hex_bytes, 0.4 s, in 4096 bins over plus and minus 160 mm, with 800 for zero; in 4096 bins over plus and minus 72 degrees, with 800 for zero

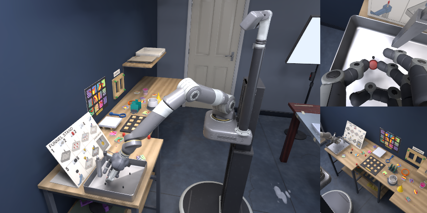R -279 887 935, -52 86 -2, -1 2 100, 14, tips 0 -21 175, 30 29 178, 0 17 176, -30 -25 119. Base. Camera 951, 0 43 90, 100 -1 0

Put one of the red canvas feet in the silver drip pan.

84B80C94D8207CE81CFFF800800800800800800800800800800800800800800800
